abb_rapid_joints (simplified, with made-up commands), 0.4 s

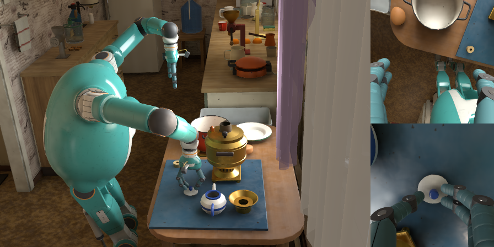R joints 89 70 -105 120 -102 57 95, 363 -241 49, -2 1 -100, -92 40 2, 25, tips 0 -21 145, 12 21 146, -12 21 146. L joints 107 79 -68 124 -65 95 -19, 348 205 350, 1 0 -100, 0 -100 0, 126, tips 0 75 145, 12 -74 147, -12 -74 147. Torso joints 473. Camera 232 -1825 1085, 7 90 -43, 99 -10 -6
T_ROB_R: MoveAbsJ [89.1,69.6,-105.2,120.0,-102.0,56.7,95.0], v10, fine, tool0;
T_ROB_R: g_MoveTo 25.4;
T_ROB_R: Set_thumb [0.0,-21.2,145.4];
T_ROB_R: Set_index [11.5,21.5,146.3];
T_ROB_R: Set_middle [-11.5,21.0,146.1];
T_ROB_L: MoveAbsJ [107.0,79.2,-68.0,124.5,-65.1,94.7,-18.7], v10, fine, tool0;
T_ROB_L: g_MoveTo 126.1;
T_ROB_L: Set_thumb [0.0,75.1,145.4];
T_ROB_L: Set_index [11.5,-74.0,146.6];
T_ROB_L: Set_middle [-11.5,-74.1,146.5];
Set_torso [473.3];

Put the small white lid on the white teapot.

T_ROB_R: MoveAbsJ [88.4,69.1,-105.4,119.5,-102.9,56.2,95.3], v20, fine, tool0;
T_ROB_R: g_MoveTo 19.5;
T_ROB_R: Set_thumb [0.0,-16.8,144.7];
T_ROB_R: Set_index [11.5,18.2,146.4];
T_ROB_R: Set_middle [-11.5,18.6,146.2];
